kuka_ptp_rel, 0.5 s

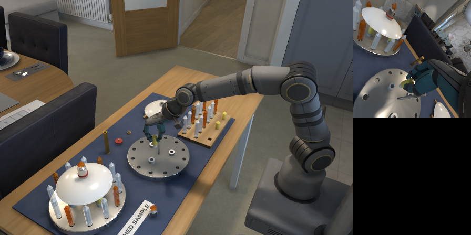R joints -38 19 -29 101 23 27 -19, 544 134 967, -1 0 -100, 96 27 -1, 11, tips 13 28 104, 20 51 105, 6 52 105. Torso joints 509. Base. Camera 143 774 1607, 36 -72 -59, -88 -47 4

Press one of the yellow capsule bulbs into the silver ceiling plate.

PTP_REL {A1 2.97, A2 3.17, A3 3.72, A4 0.99, A5 3.37, A6 -4.30, A7 -3.16}
GRIP(0.0)
